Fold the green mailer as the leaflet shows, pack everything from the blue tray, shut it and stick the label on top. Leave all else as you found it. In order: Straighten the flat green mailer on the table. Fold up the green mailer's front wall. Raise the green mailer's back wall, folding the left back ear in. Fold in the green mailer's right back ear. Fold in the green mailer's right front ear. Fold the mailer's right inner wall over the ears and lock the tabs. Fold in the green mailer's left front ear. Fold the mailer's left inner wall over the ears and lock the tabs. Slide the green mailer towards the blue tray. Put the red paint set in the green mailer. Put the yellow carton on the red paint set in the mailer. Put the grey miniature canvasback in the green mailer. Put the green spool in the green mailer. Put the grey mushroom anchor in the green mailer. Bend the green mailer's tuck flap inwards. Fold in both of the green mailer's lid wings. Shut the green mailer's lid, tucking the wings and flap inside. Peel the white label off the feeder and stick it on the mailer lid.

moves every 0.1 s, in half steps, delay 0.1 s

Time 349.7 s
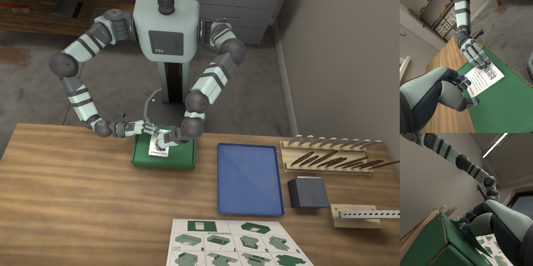C566 R469691335583556497556417498000t512535604i517544605m503543606r489543601e389651381 L483682318510599510599489508031t512482604i518439605m503439605r490439602e534623377

L491546502
L501536502500500500500
L504530502
L502528503
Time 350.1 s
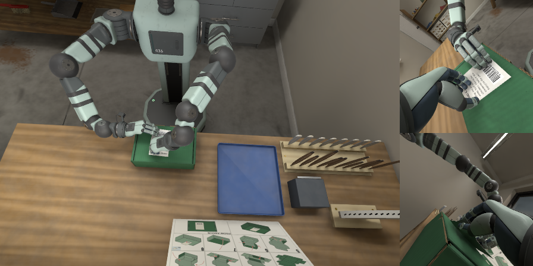C566 R470691335583556497556417498000t512535604i517544605m503543606r489543601e389651381 L478691318511599511599489504031t512482604i518439605m503439605r490439602e530628375

L502516503
L502510503m500499501
hold
Li500499500
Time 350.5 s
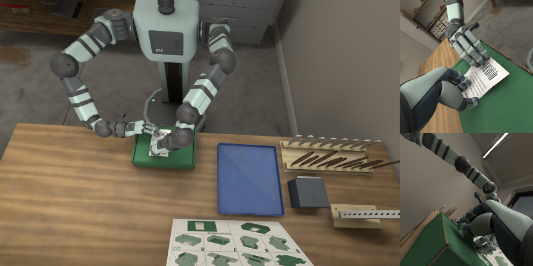C566 R469691335583556497556417498000t512535604i517544605m503543606r489543601e389651381 L478694318510599510599489504029t512482604i518440605m503440604r490439602e530630374

Rt500507498i500494498m501498499
R502496503t500502499i500498499m500499499 Li500498500m500498502
R504494502t500499500i500501500m500501500 L505510504m500497502
R504492502500498500500r500501500 L505512504
R506492501t501500500i500501500m500502500r500502500
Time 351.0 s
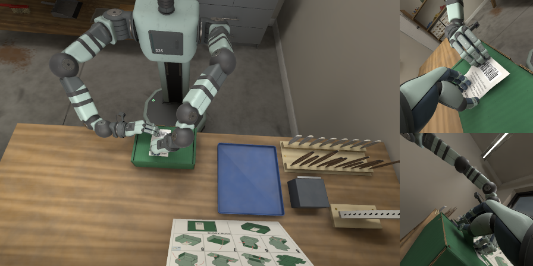C566 R470690335583556497556417498000t511533604i517544605m503543605r489543601e389650381 L478694318510599510599489504029t512482604i518440605m504441604r490440602e530630374

R506494501503500500500t501499500i500501500 L505514504m500496502r499498500
R506496501504500502500t501498500i500503500m500504500r500504500 Lm500495502
R507496500506500501500t502494499i500507500m500508500r500507500 Lm500495503
R507496500508500501500t502489499i500510500m500511500r500510501 Lr500498501
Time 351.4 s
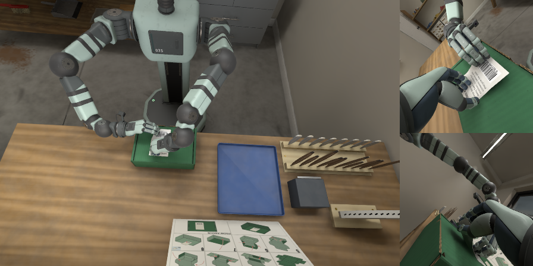C566 R470689335583556498556417497002t511531605i517546605m503545605r489545601e389650381 L478694318510599510599490504029t512482604i518439605m504441604r489439602e531630374

R504498502510500503500t502488499i500509500m500509500r500509501 Lm499494503
R502496503511500502500t502490499r500506501 Lm499494504
R498498507517500503500t503493500
R494500512521500502500 Li500501500m499493503
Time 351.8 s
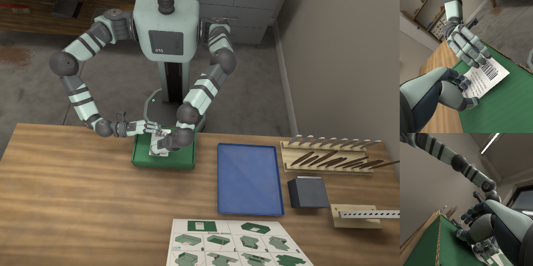C566 R471688335582557502557418492024t511519603i517556605m503556605r489556602e390649381 L478694318510599510599490504030t512482604i518439605m504441604r489439602e531630374

R490498517522498503500t505498501 Lm499493503
R491498522521498505500t507501501 L504514502
R493498518516500505500t501505501 Lm499492503
R495500516515500504500t498506501
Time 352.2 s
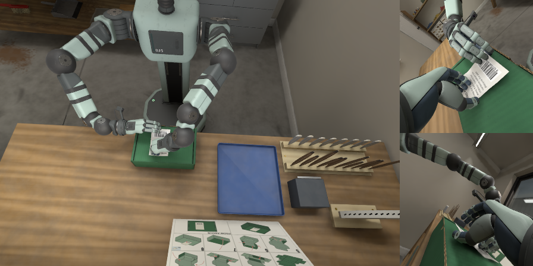C566 R470688339581558512559422479029t514516604i517557605m503557605r489557602e387647382 L478694318510599510599490504030t512482604i518440605m503441605r489438602e531630374

R497500510510498503500t498505500
R500500503 Lm499491503
Lr501500500
hold
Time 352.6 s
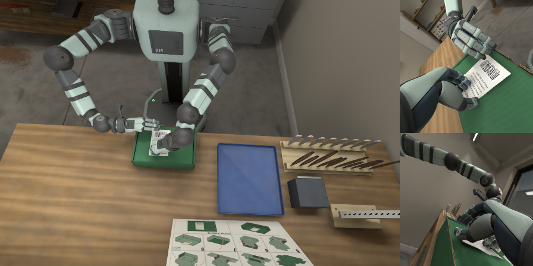C566 R469688341579558517561425474023t513521605i517557605m503557605r489557602e386645383 L478694318510599510599490504030t512482604i518440605m503441605r489438602e530630374

Lm499490503
Lm499490504
R502500499
R503500498 Lm499489504r499500500
